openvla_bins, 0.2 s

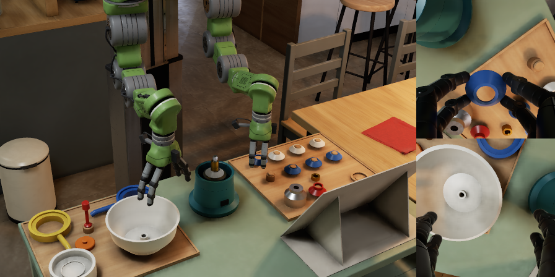R -120 132 1603, -2 85 53, 66 -39 64, 126, tips 18 -74 147, 18 74 147, -18 74 147, -18 -74 147. L 161 66 1857, -1 85 52, 16 -52 84, 43, tips 19 30 146, 18 -29 146, -18 -29 146, -18 29 146. Base. Camera 1144, 2 -85 -53

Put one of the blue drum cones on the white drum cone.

128 128 128 128 128 128 255 128 128 128 128 128 128 128 128 128 128 128 128 105 115 103 128 128 128 56 128 128 128 128 128 128 128 128 128 128 128 128 128 128 128
